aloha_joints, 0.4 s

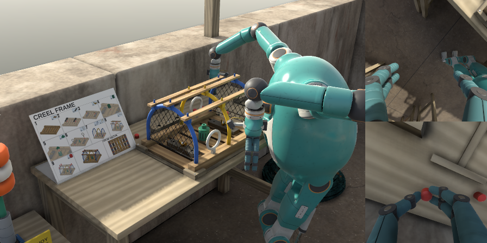R joints 73 103 -106 73 122 -55 -98, 304 -687 50, 0 0 -100, 31 95 0, 13, tips 0 -17 145, 12 13 146, -12 13 146. L joints 85 122 -65 130 -66 88 -69, 269 413 265, 0 1 -100, -16 -99 -1, 110, tips 0 65 145, 12 -63 146, -12 -63 147. Torso joints 477. Base. Camera 491 1551 955, 0 -90 -44, -100 0 0
[1.485, 2.130, -1.137, 2.273, -1.151, 1.536, -1.203, 0.88, 0.000, 0.065, 0.145, 0.012, -0.063, 0.146, -0.012, -0.063, 0.147, 1.277, 1.803, -1.855, 1.282, 2.135, -0.965, -1.715, 0.10, 0.000, -0.017, 0.145, 0.012, 0.013, 0.146, -0.012, 0.013, 0.146, 0.477, 0.000, 0.000, 0.000]

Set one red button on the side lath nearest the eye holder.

[1.484, 2.129, -1.137, 2.273, -1.151, 1.536, -1.203, 0.87, 0.000, 0.065, 0.146, 0.012, -0.063, 0.146, -0.012, -0.063, 0.146, 1.432, 2.005, -1.687, 1.663, 1.895, -1.178, -1.377, 0.00, 0.000, -0.003, 0.139, 0.012, 0.003, 0.142, -0.012, 0.000, 0.142, 0.477, 0.000, 0.000, 0.000]
